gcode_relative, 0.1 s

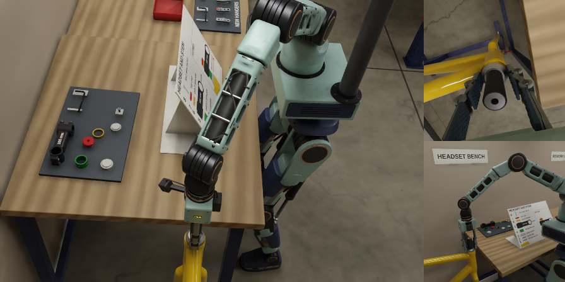R 354 509 104, 0 0 -100, -9 -100 0, 48. Base. Camera 427 1128 1167, -9 -65 -75, -100 5 8

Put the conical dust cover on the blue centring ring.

G91 G1 X0.0 Y0.0 Z-0.4 A0.0 B0.0 C0.0 S59.8
